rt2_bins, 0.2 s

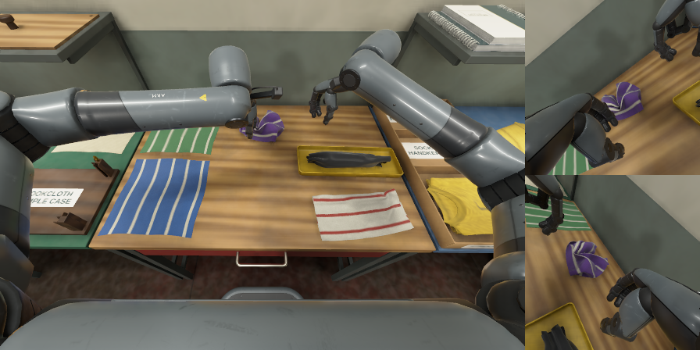R 625 -183 905, -13 -4 -99, 89 43 -13, 30, tips 17 23 124, 26 70 125, 6 70 125, -13 40 67. L 565 35 908, -12 -4 -99, -99 0 12, 31, tips 17 -23 123, 26 -71 125, 6 -70 125, -13 -40 67. Base. Head 0 55. Camera 122 0 1305, 57 0 -82, 0 -100 0

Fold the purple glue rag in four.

0 128 130 127 129 125 134 174 128 128 128 128 128 128 128 128 128 128 128 128 130 133 127 128 125 119 174 128 128 128 128 128 128 128 128 128 128 128 128 128 128 128 128 128
